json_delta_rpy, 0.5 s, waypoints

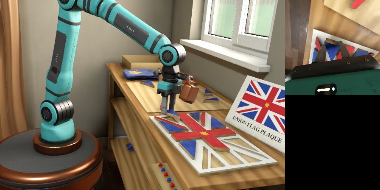R 293 -607 799, 0 0 -100, 97 22 0, 41. Camera -480 -1409 1202, 59 75 -30, 79 -61 5

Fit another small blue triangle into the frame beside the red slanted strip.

{"arm": {"position": {"x": 1.0, "y": -0.1, "z": -7.6}, "rotation": {"roll": 0.1, "pitch": 0.1, "yaw": -1.5}, "grip": 0.28}}
